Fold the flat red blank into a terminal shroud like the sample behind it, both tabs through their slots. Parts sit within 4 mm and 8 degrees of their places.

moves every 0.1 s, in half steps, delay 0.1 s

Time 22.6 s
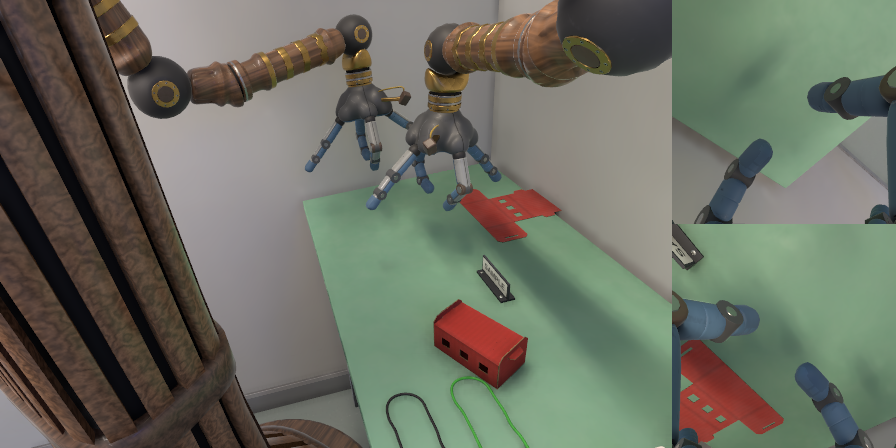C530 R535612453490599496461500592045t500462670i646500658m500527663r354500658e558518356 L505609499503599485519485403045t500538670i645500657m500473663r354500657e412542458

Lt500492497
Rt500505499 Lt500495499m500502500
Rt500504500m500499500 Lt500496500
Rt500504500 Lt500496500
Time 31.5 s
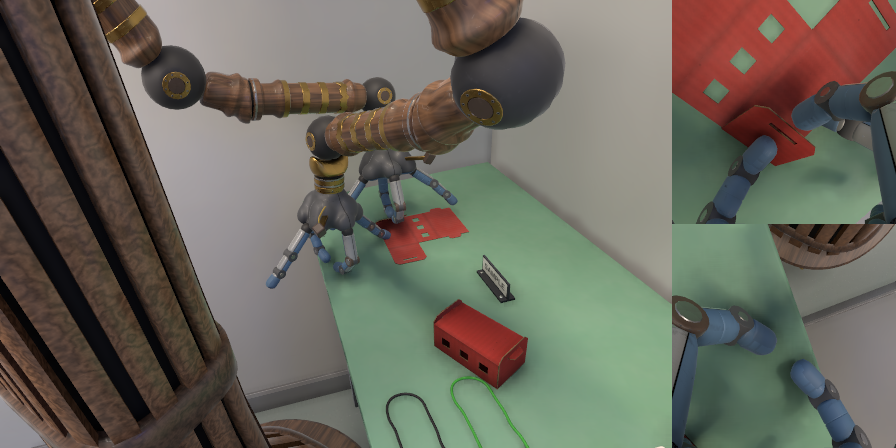C530 R479643446489599493442500581024t500478663i645500659m500522663r347500650e539533371 L516638477504597475517474405026t500523663i645500657m500477663r354500657e421538457

R497498499491496509500r502503500 L498460529502506499500m500501500
R498486501494496506500r501503500 L491456537504504500500
R498474501497496504500r501503499 L481460540505502502500
R500464500500498500500r498501497 L471468539508502502500
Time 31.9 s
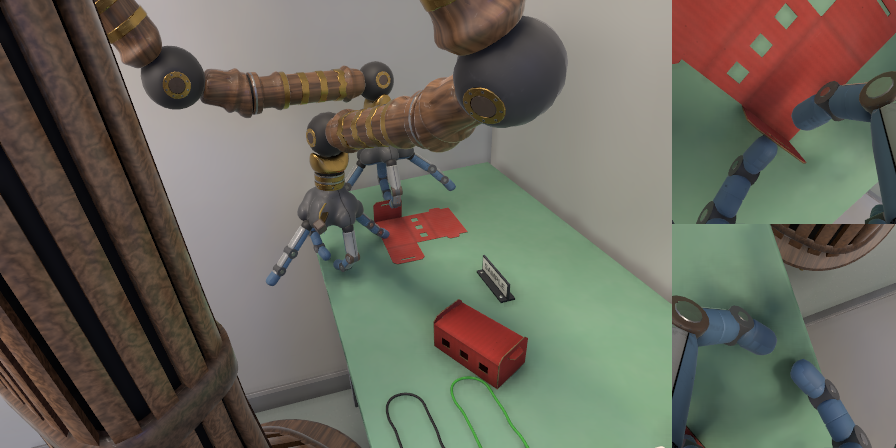C530 R479641446489599492441500581024t500478663i645500659m500522663r351503654e539532371 L515630484504597477514476404025t500523663i645500657m500478663r354500657e420538458

R503456496504504498500r499498499 L459478529512504505500
R508452489505510497500r499497499 L441484514515508506500
R513456482505516497500r499497499 L428488501513512507500
R516466480506520499500r499498499 L421494493514516508500
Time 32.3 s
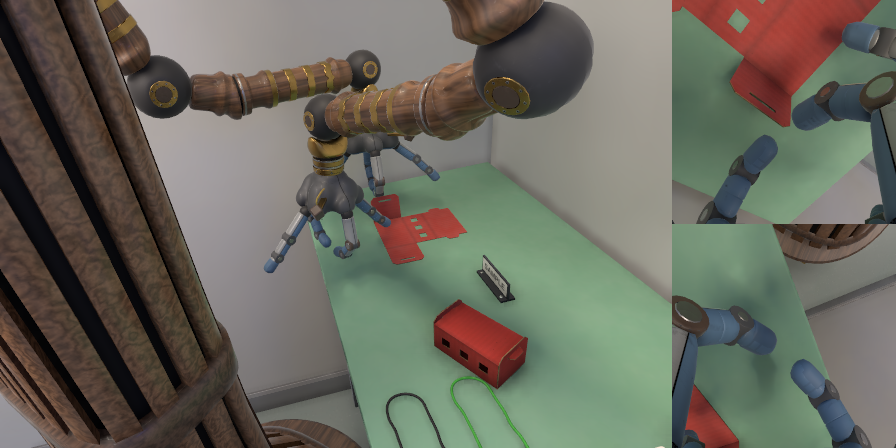C530 R481631445490599495445499583024t500478663i645500659m500522663r354501657e544530368 L505625490500599485510485402025t500523663i645500657m500478663r354500657e413541456

R523478480506520499500 L421498489512518509500
R537494484506520499500e513488457 L421504484511518508500
R553506489506520499500r498500498e512486455 L421510482511518508500
R567514493506520499500e514482456 L422516479511520508500
